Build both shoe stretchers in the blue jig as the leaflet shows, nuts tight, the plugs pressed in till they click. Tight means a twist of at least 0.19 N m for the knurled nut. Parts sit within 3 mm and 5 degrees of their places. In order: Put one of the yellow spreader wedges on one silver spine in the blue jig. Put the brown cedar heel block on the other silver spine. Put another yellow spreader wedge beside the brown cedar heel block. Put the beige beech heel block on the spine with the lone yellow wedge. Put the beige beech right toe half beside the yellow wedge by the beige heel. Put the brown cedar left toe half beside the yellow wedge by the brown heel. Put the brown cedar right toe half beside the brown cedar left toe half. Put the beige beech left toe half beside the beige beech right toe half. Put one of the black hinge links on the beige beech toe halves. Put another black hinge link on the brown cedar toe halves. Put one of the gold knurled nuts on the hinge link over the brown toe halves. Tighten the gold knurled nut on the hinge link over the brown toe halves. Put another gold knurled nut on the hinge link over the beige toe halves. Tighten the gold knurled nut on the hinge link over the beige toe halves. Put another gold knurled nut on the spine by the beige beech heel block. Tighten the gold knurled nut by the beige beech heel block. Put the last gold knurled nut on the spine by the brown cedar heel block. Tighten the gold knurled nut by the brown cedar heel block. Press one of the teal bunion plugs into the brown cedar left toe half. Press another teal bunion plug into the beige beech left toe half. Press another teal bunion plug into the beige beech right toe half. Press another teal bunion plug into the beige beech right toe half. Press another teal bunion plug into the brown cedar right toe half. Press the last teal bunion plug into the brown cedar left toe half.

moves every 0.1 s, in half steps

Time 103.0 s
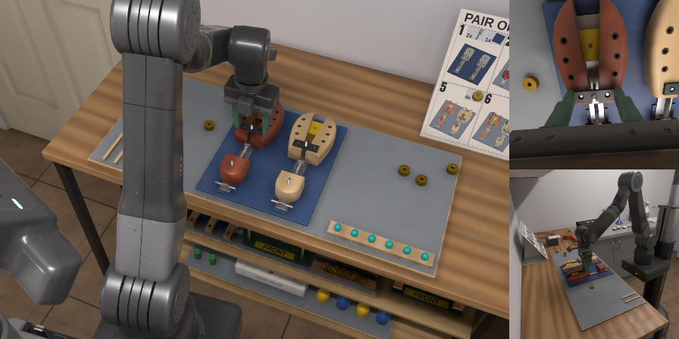C551 R497731472500600501592500462057e466612409

R500504497
hold
hold
R499498499500500500510
hold
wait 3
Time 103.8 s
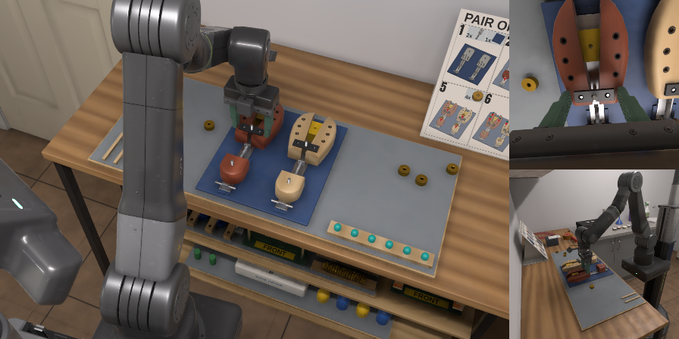C551 R497732472500600501592500462067e466612410

hold
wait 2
R499480499500498500500
R494462500499490501476
R475460510500458500500
R457468521500426500500
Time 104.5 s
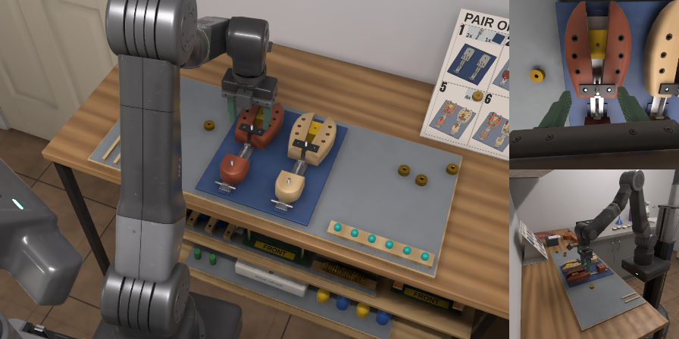C551 R494726473500600500597500476067e464610407

R446484524500408500500
R443500527500404500500
R443514527500402500500
R445522529500402500500
R448528526500408500500
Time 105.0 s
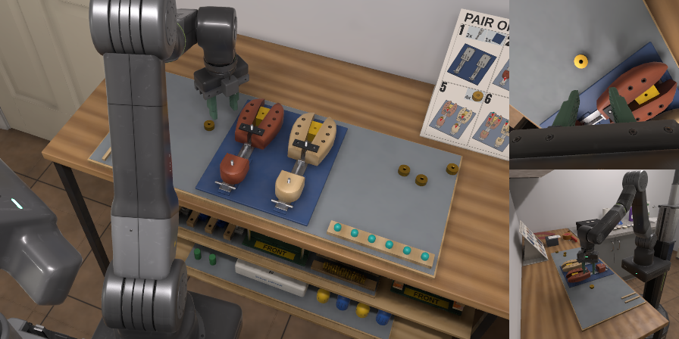C551 R479727481500600500578500563043e458612411

R453530522501418501500
R465528515501440501500
R479524508500462500500
R490514502500480500500
hold
